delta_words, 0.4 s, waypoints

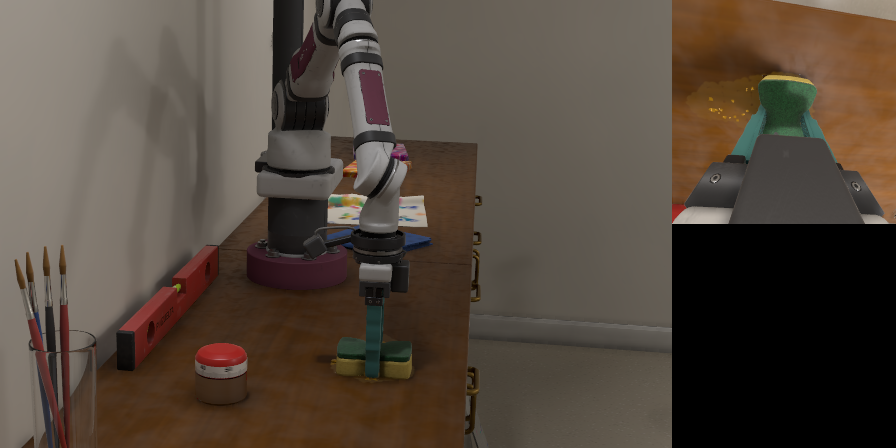R 63 496 1295, 0 100 -1, -11 -1 -99, 46. Camera 509, 1 24 97, 100 -3 0

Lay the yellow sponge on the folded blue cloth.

R right 4 down 1 away 26 tipaway 0 close 2
